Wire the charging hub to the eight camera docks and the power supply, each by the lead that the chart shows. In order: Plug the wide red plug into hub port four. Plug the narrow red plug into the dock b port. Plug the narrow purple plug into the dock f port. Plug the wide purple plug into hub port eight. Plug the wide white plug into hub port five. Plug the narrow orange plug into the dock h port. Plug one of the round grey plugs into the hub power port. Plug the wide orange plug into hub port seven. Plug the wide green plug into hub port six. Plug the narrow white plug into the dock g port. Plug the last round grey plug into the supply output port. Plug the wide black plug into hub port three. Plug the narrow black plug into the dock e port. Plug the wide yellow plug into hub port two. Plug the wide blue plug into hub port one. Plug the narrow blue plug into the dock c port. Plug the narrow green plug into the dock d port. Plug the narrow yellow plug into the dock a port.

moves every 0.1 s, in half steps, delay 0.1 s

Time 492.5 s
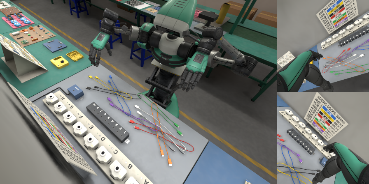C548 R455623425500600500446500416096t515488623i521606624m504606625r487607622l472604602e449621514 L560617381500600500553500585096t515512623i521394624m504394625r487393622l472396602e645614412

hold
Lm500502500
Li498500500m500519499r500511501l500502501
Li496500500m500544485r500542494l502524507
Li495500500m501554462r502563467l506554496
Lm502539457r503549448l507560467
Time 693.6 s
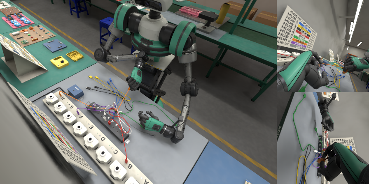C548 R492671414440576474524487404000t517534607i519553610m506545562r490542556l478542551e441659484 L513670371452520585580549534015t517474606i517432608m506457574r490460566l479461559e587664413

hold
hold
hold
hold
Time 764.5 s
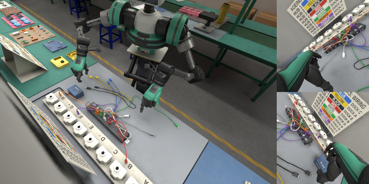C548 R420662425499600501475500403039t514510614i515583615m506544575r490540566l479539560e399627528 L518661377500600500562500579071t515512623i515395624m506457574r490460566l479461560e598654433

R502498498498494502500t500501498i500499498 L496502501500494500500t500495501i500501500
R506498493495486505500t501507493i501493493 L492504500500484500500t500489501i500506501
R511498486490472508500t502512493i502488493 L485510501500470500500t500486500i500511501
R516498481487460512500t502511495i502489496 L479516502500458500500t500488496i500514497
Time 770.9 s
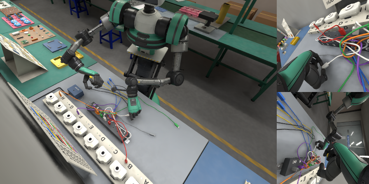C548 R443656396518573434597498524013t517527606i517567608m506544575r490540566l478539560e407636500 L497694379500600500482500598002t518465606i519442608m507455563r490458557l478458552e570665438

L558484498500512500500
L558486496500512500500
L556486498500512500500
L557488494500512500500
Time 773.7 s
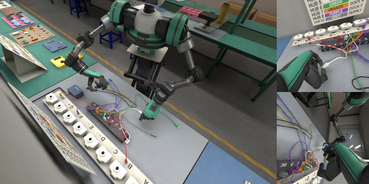C548 R454655391524572435595497532013t517527606i517567608m506544575r490540566l478539560e412636491 L511679371471592528548489587002t518465606i518442608m507455563r490457556l478458551e597656435

R600488446495480497500e555486426 L448486493521538537500
R595488449495480497500 L446486493523538538500
R595486447494480499500 L448486493521536537500
R595492449494482499500 L454486494518532532500
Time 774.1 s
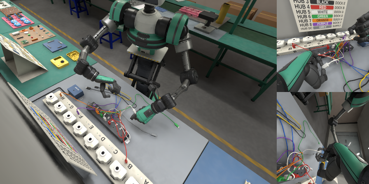C548 R474653379534569437589497545013t517527606i517567608m506544575r490540566l478539560e423634476 L500676370460577549571492570002t518465606i518442608m507455563r490457556l478458551e586656429

R583502456496484499500 L468490497511524523500
R562516470496488499500 L480494500507514514500
R534528485
R513536497498498500500 L496498501502502502500
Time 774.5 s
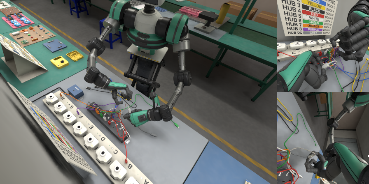C548 R491653371542567439583497555013t517527606i517567608m506544575r490540566l478539560e437630464 L493674370458565563583499556002t518465606i518442608m507455563r490457556l478458551e575654424

R502532502
R500520502
R500510500
hold
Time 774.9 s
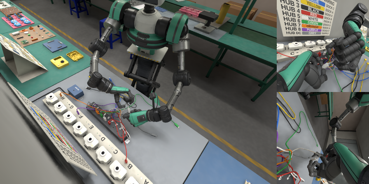C548 R492659370543567439583498556013t517527606i517567608m506544575r490540566l478539560e440632464 L492673370458564564584500555002t518465606i518442608m507455563r490457556l478458551e574653424

hold
hold
R502506500503500503500
R507514497507502506500
R513522495510504508500
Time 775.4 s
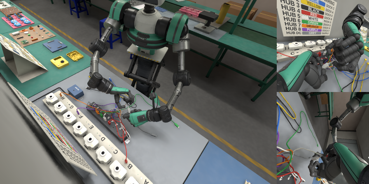C548 R492661370542568440583498556013t517527606i517567608m506544575r490540566l478539560e441632463 L493673370458564564584500555002t518465606i518442608m507455563r490457556l478458551e574653424

R515526495510506508500
R511526496507504506500
R505522497503502503500
R500516498
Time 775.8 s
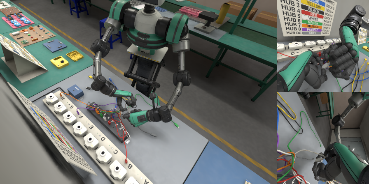C548 R495666369537573443584498554013t517527606i517567608m506544575r490540566l478539560e444631462 L493673370458564564583500555002t518465606i518442608m507455563r490457556l478458551e574653424

R500512498
hold
hold
hold
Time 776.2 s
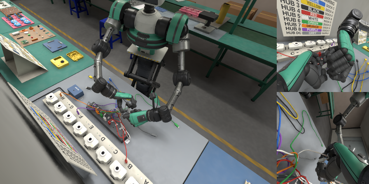C548 R495668369537574444585498553013t517527606i517567608m506544575r490540566l478539560e445631461 L493673370458564564583500555002t518465606i518442608m507455563r490457556l478458551e574653424

hold
Rt501505500i501495500
hold
Ri500495500 Li504518487
Rt500502500i500495500
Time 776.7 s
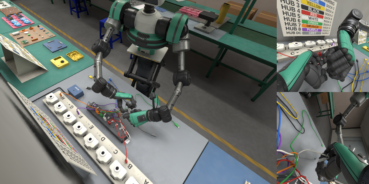C548 R495668369537574443585498553007t518531606i518563608m506544575r490540566l478539560e445631461 L493673370458564564583500555002t518465606i518442608m507455563r490457556l478458551e574653424

Ri501495500
Rt500496500i501495500
Ri501495500
Rt500503499i500497498
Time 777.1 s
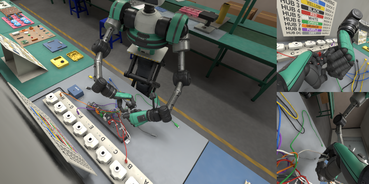C548 R495668369537574444585498553006t518529606i519557608m506544575r490540566l478539560e445631461 L493673370458564564583500555002t518465606i519442608m507455563r490457556l478458551e574653424

Rt501514494i502490493m500500497r500500498l501501498
Rt502521490i503484488r500500497l501500497
Rt503521488i504482487m500500497r500500497l501500497
Rt502522487i503480486m500500497r500500497l501500497
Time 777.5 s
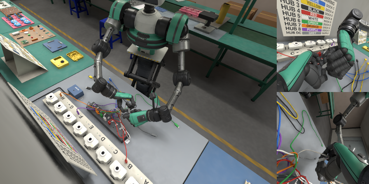C548 R495668369537574443585498553002t518533606i520556608m506544572r490540563l479539557e445631461 L493673370458564564583500555002t518465606i519443608m507455563r490457556l478458551e574653424

Ri504480486m500500497r500500497
Rt503522486m500500497r500500497l500500498
Rt503523486i505479485m500500497r500500497l500500498
hold
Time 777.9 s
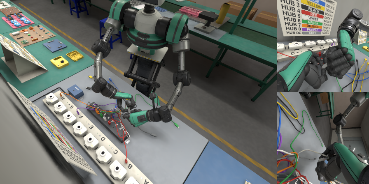C548 R495668369537574443585499553002t518534607i519557608m506544568r490540560l479539554e445631461 L493673370458564564583500555002t518465606i519443608m507455563r490457556l478458551e574653424

R502500500t503523485m500500497r500501498l500501498
Lt501487494i503514490
Ri505478484m500500497r500501498 Lt500496498i501505497
Lt500501500i500499500
Rm500501498r499501499l500501499 Lt500501500
Lt501502500i500498500
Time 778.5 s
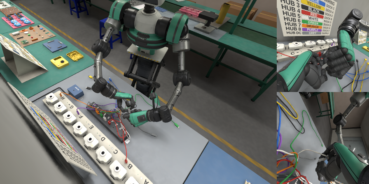C548 R495668369537574443585499553002t517534607i519557609m506544564r490541557l479540552e445631461 L493673370458564564583500555003t517466606i519442608m507455563r490457556l478458551e574653424

Lt501503500i500498500
Rr500502499 Lt500506500i499493500m500500502r500501501l500501501
Lt500507501m500501506r500501504
Lt499503500m500502507l501502505
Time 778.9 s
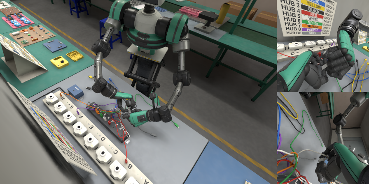C548 R495668369537574444585498553002t517534607i519557609m506545563r490543556l478541551e445631461 L493673370458564564584500555011t518472606i518436608m507455564r490458557l478459551e574653424

Lt500499500m500501507r500501507l501501503
Lm500500505l501501506
Lr500501504
Lm500500502r500500502
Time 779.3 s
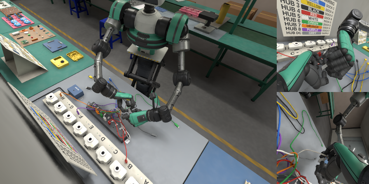C548 R495668369537574443585498553002t517534607i519557609m506545563r490543556l478541551e445631461 L493673370458564564584500555012t518473607i518434608m507457572r490459564l479461556e574653424

L500498498
L503496495r500500501l500500501
L512492482
L523488468
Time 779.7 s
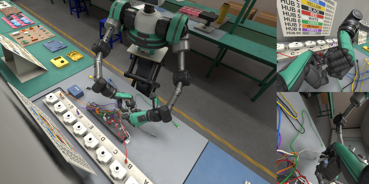C548 R495668369537574443585498553002t518534607i519557609m506545563r490543556l478541551e445631461 L493673369458564564584500555012t518472607i518434608m507457574r490460566l479461559e574652423

L530484457
L528486457
L518490471
hold
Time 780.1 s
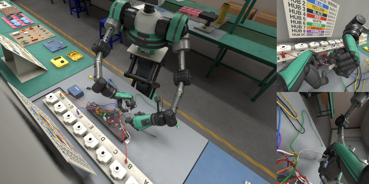C548 R495668369537574443585498553002t518534607i519557609m506545563r490543556l478541551e445631461 L498670361458564564583500555012t518472607i518434608m507457574r490460566l479461560e572647418

hold
hold
hold
R497502505502506498500 L511496494497496495500t500499499i500502499
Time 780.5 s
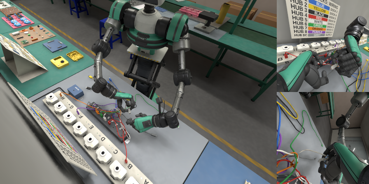C548 R495668369537574443585498553002t518534607i519557609m506545563r490543556l478541551e445631461 L499670360458564564583500555012t518472607i518434608m507457574r490460566l479461560e573647418

R494502511506514499500e472512518 L525492487492490490500t500496498i501504498m500500499r500500498l500500499
R485506523511528496500e449528536 L548488477484482480500t500499500i500501500m499500500r500500499l501500500
R481508533515540495500e438536552 L564486471478474471500t500497500i500502500m500500499r500500499l501500499
R477512540518550494500e433542563 L569490472475468464500t500501501i500499501m500500501r500500501l500500501
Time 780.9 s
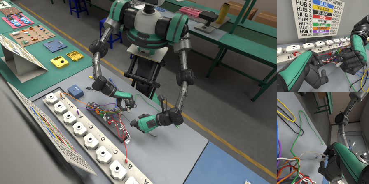C548 R493670371530576443591494541002t518534607i519557609m506545563r490543556l478541551e440634465 L505669357459573555578496562008t518470606i518436607m506457573r490460565l479461559e577647419

R477510542520554492500e435532564 L562494476473466462500
R474512544520556492500 L553502483471466461500
R474512544520556492500 L546506487471468463500
R474512544520554492500 L541510492471468463500
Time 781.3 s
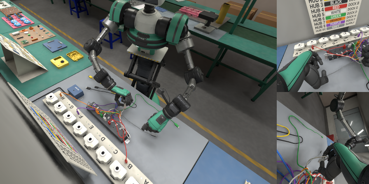C548 R487672380513583445599487504002t518534607i519557609m506545563r490543556l478541551e427641477 L518669351470590531560492580009t518470606i518436608m506457574r490460566l478461560e591646422

R473512541521554490500 L541510492471466463500
R469510540521556490500 L541510492473466464500
R467508538522556492500 L537510491477470466500
R461508537522556492500 L528508494481478473500
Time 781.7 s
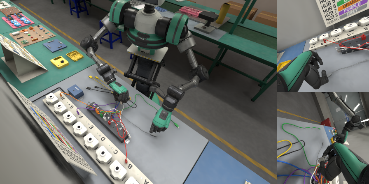C548 R481675389499589455592483465002t518534607i519557609m506545563r490543556l478541551e419642488 L527672349489599508538497592009t518470606i518436608m506457574r490460566l478461560e599646426

R458508536522556492500 L517504496488486481500
R456508536520556492500 L509502498494492491500
R458506534520556492500
R456506536522556492500
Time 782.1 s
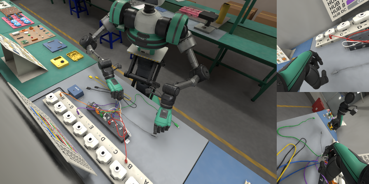C548 R472677396490595470571486431002t518534607i519557609m506545563r490543556l478541551e415644496 L530673347500600500529500596009t518470606i518436608m506457574r490460566l478461560e600645426

R458506536522556492500
R458506534520550494500
R461506530515542495500
R461504529511528498500
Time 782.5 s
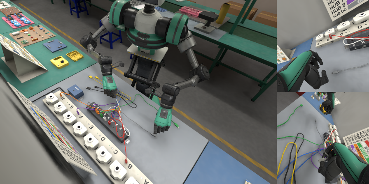C548 R464678404488598488541494409002t518534607i519557609m506545563r490543556l478541551e414646501 L530673347500600500530500596009t518470606i518436608m506457574r490460566l478461560e600645426

R464502525506516499500
R466500523
R469500522
R469500522
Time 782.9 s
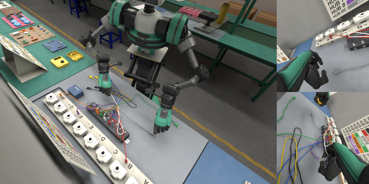C548 R457679409487599493531497405002t518534607i519557609m506545563r490543556l478541551e411645506 L530673347500600500530500596009t518470606i518436608m506457574r490460566l478461560e600645426

R467500520
R469500520
R473502519
R479500514
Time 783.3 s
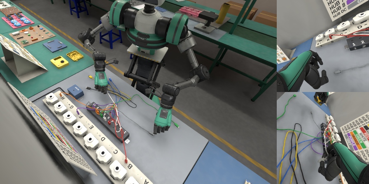C548 R450679413487599493531497405002t518534607i519557609m506545563r490543556l478541551e407642513 L530673347500600500530500596009t518470606i518436608m506457574r490460566l478461560e600645426

R486500509
hold
hold
hold
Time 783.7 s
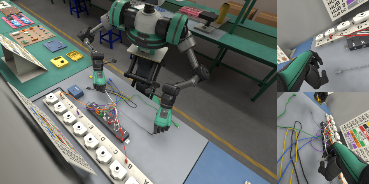C548 R448679414487599493531497405002t518534607i519557609m506545563r490543556l478541551e406641515 L530673347500600500530500596009t518470606i518436608m506457574r490460566l478461560e600645426

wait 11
R497500503
R492500509500502500500
R487500514500506498500
R480502516500508498500
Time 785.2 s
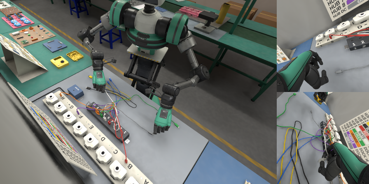C548 R447679416487599493530497405002t518534607i519557609m506545563r490543556l478541551e406641516 L530673347500600500530500596009t518470606i518436608m506457574r490460566l478461560e600645426

R477504520500508500500
R475502521500510500500
R475502521500510500500
R475504521500508500500
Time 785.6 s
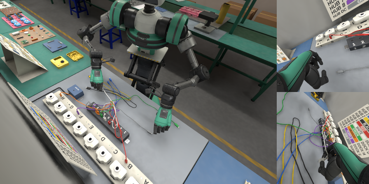C548 R443680419487599494524497403002t518534607i519557609m506545563r490543556l478541551e405640520 L530673347500600500530500596009t518470606i518436608m506457574r490460566l478461560e600645426

R475504521500508500500
R475502523500510500500
R477502522500510500500
R479504520500508500500
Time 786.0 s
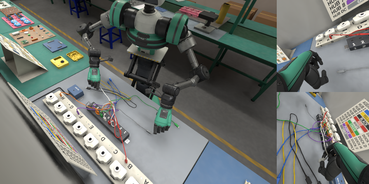C548 R438680423487599495518497402002t518534607i519557609m506545563r490543556l478541551e403637525 L530673347500600500530500596009t518470606i518436608m506457574r490460566l478461560e600645426

R483504515500506500500
R488500510
hold
hold
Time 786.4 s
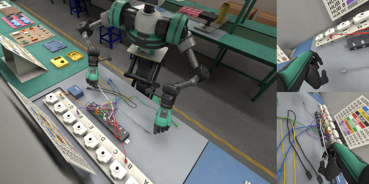C548 R435681426487599495515497401002t518534607i519557609m506545563r490543556l478541551e402635529 L530673347500600500530500596009t518470606i518436608m506457574r490460566l478461560e600645426

R500500502
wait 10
R497500503
R493500505
R486500509
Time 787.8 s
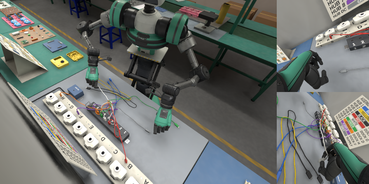C548 R434681426487599495515497401002t518534607i519557609m506545563r490543556l478541551e402634530 L530673347500600500530500596009t518470606i518436608m506457574r490460566l478461560e600645426

R479498514
R475500519500502498500
R473500519
R473500519
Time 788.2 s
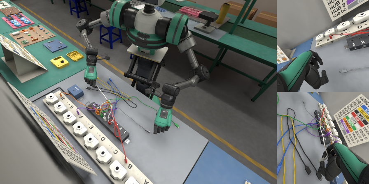C548 R431681429487599496514497401002t518534607i519557609m506545563r490543556l478541551e401632533 L530673347500600500530500596009t518470606i518436608m506457574r490460566l478461560e600645426

R473498519
R473500519
R474500517498500500500
R473500519
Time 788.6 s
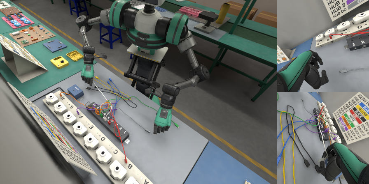C548 R426681432487599496514497401002t518534607i519557609m506545563r490543556l478541551e400627538 L530673347500600500530500596009t518470606i518436608m506457574r490460566l478461560e600645426

R473500519
R474498517
R476498515
R483500513
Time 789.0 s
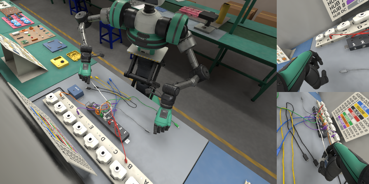C548 R420681436487599495514497401002t518534607i519557609m506545563r490543556l478541551e399620543 L530673347500600500530500596009t518470606i518436608m506457574r490460566l478461560e600645426

R490500510
R495500505
hold
hold
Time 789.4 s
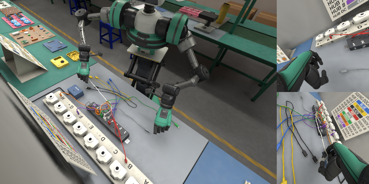C548 R418681437487599495514497401002t518534607i519557609m506545563r490543556l478541551e399618544 L530673347500600500530500596009t518470606i518436608m506457574r490460566l478461560e600645426

hold
R496498501500496500500
R489498502500490500500
R479496504500480500500
R472494506500472500500
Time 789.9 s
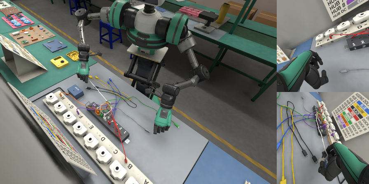C548 R417681438487599495517497401002t518534607i519557609m506545563r490543556l478541551e399618544 L530673347500600500530500596009t518470606i518436608m506457574r490460566l478461560e600645426

R466490507500466500500
R461488508500464500500
R459488508500462500500
R459490508500462500500
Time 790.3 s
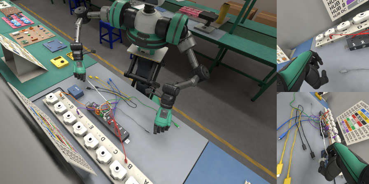C548 R411679439488599492537497407002t518534607i519557609m506545563r490543556l478541551e399615545 L530673347500600500530500596009t518470606i518436608m506457574r490460566l478461560e600645426

R462490506500460498500
R462490506498460498500
R465488501498464500500
R466488495500468500500
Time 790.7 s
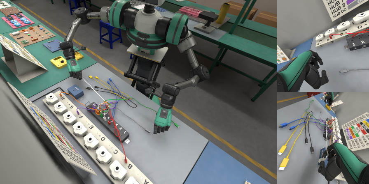C548 R402677440492599489563497422002t518534607i519557609m506545563r490543556l478541551e398617543 L530673347500600500530500596009t518470606i518436608m506457574r490460566l478461560e600645426

R474486476500474500500e497530456
R480484459500482500500
R488482442
R491482435
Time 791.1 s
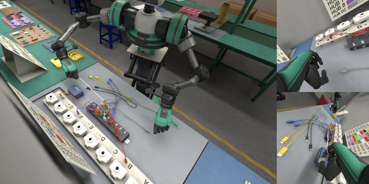C548 R398675436493599488574497433002t518534607i519557609m506545563r490543556l478541551e398622536 L530673348500600500530500596009t518470606i518436608m506457574r490460566l478461560e600645426

R497482428
R498484424
R503488421498500500500
R505494421
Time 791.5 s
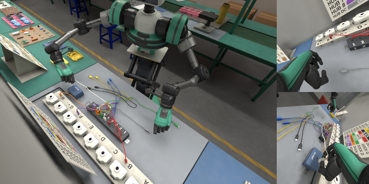C548 R396671422493599488575497433002t518534607i519557609m506545563r490543556l478541551e399628521 L530673347500600500530500596009t518470606i518436608m506457574r490460566l478461560e600645426

R509498420496498499500
R509502420
R510506422496500501500
R509512428496500501500
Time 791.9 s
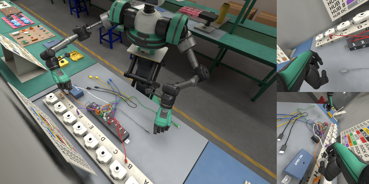C548 R397671405495599487575495434002t518534607i519557609m506545563r490543556l478541551e403630504 L530673347500600500530500596009t518470606i518436608m506457574r490460566l478461560e600645426

R509524440496500499500
R508536453496500499500
R504544470
R501544484
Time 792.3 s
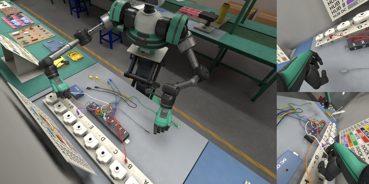C548 R399675393496599485575493435002t518534607i519557609m506545563r490543556l478541551e409631491 L530673347500600500530500596009t518470606i518436608m506457574r490460566l478461560e600645426

R501534496
R500520498
R500508500
hold
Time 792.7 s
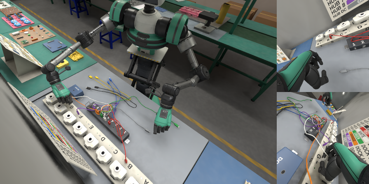C548 R399683391495599484575493434002t518534607i519557609m506545563r490543556l478541551e412633488 L530673347500600500530500596009t518470606i518436608m506457574r490460566l478461560e600645426

hold
hold
R498504502498500500500
R496508501496502501500
R496512501494506501500
